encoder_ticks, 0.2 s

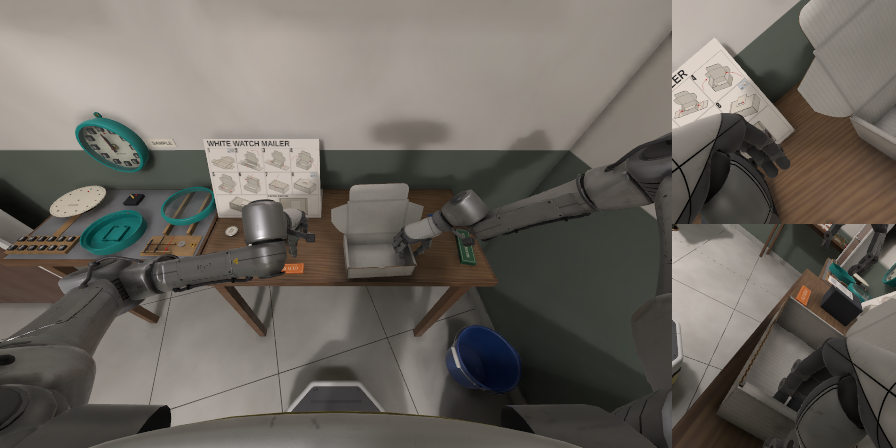R joints 82 61 -132 93 1 26 56, 554 -245 846, 0 0 -100, 2 100 0, 30, tips 15 28 134, 25 74 135, 7 74 135, -11 74 131. L joints 40 43 -61 134 20 -95 75, 526 107 954, 0 0 -100, -99 12 0, 69, tips 12 -9 134, 25 -93 135, 6 -94 135, -11 -94 131. Torso joints 783. Base. Head 0 49. Camera 134 -1 1479, 66 0 -75, 0 -100 0
2983,2737,548,3109,2055,2344,2688,30,15,28,134,25,74,135,7,74,135,-11,74,131,2499,2534,1359,3577,2278,969,2898,69,12,-9,134,25,-93,135,6,-94,135,-11,-94,131,783,0,0,2048,2048,2602

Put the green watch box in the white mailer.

3020,2768,541,3134,2020,2359,2734,31,15,27,135,25,74,135,7,74,135,-11,74,131,2498,2534,1358,3576,2277,969,2899,69,12,-9,134,25,-93,135,7,-94,135,-11,-94,131,783,0,0,2048,2048,2602
